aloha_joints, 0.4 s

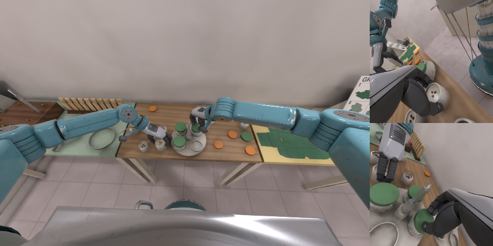R joints 74 31 -92 99 44 -51 44, 502 -45 867, 0 0 -100, 79 61 0, 26, tips 15 28 123, 21 66 124, 4 70 124. L joints 62 45 -81 95 95 -51 -56, 420 136 821, 0 0 -100, 5 100 0, 44, tips 15 -18 124, 22 -78 125, 4 -76 125. Torso joints 325. Base. Head 2 53. Camera 136 3 1373, 60 2 -80, 4 -100 0
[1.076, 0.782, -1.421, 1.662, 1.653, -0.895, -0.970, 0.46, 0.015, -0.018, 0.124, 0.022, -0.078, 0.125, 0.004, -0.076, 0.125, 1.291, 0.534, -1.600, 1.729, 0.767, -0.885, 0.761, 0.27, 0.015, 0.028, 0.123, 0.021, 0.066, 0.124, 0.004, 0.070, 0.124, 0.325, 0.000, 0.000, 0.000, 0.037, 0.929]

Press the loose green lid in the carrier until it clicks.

[1.076, 0.781, -1.420, 1.660, 1.654, -0.896, -0.972, 0.31, 0.017, -0.038, 0.120, 0.020, -0.063, 0.123, 0.005, -0.069, 0.124, 1.275, 0.533, -1.607, 1.710, 0.754, -0.854, 0.741, 0.34, 0.015, 0.023, 0.124, 0.021, 0.070, 0.125, 0.004, 0.071, 0.125, 0.325, 0.000, 0.000, 0.000, 0.037, 0.929]
